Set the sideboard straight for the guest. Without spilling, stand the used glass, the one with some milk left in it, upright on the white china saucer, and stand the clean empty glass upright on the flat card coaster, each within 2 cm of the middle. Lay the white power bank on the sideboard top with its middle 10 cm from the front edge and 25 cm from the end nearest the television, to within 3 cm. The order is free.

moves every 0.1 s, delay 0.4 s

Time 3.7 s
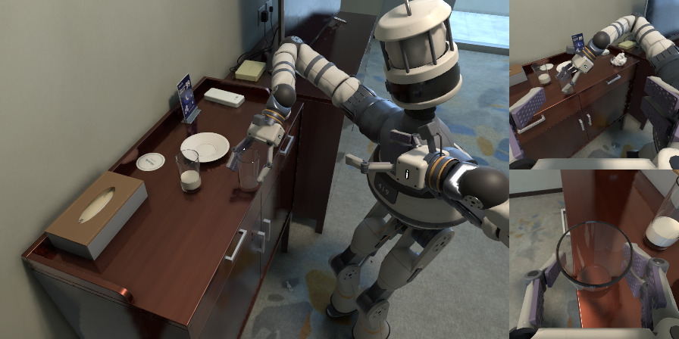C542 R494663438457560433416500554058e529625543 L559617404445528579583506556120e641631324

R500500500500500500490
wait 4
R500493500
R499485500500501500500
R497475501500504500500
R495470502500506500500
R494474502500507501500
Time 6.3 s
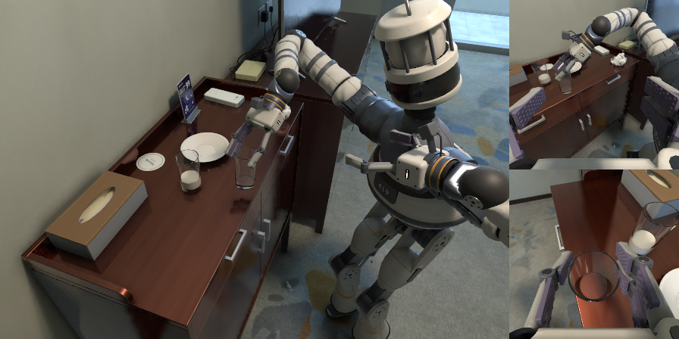C542 R491651439450560438422500563058e530619541 L559617404445528579583506556120e641631324

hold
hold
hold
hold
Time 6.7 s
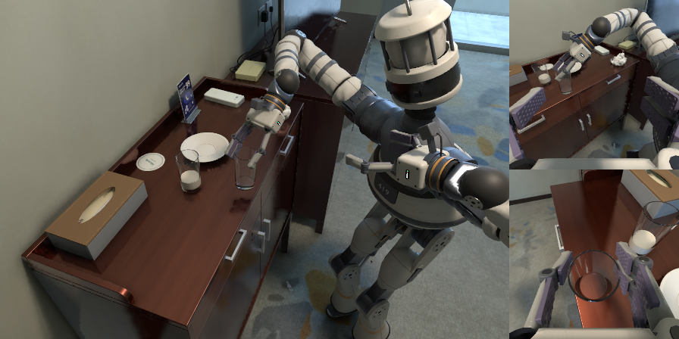C542 R491651439450560438422500563058e530619541 L559618404445528579583506556120e641631324

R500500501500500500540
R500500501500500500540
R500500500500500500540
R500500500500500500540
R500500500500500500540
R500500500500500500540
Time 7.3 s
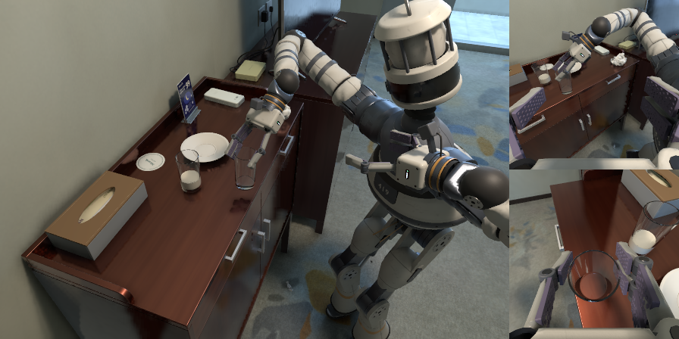C542 R491651439450560438422500563058e530619541 L559617404445528579583506556120e641631324

R500500500500500500540
R500500500500500500536
hold
hold
hold
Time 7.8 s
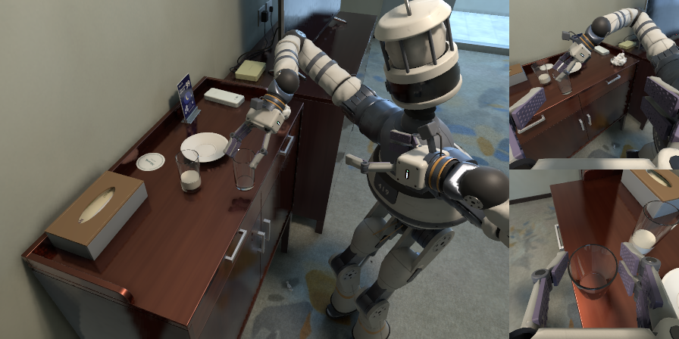C542 R491651439450560438422500563092e530619541 L559617404445528579583506556120e641631324

hold
hold
hold
R500507499500500500494
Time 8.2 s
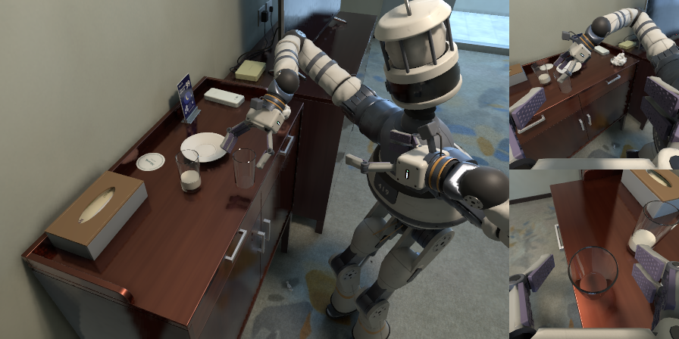C542 R491651439450560438422500563105e530619541 L559617404445528579583506556120e641631324

R500516499500500500487
R500523499
R500523499500500500481
R500520499
R500515500
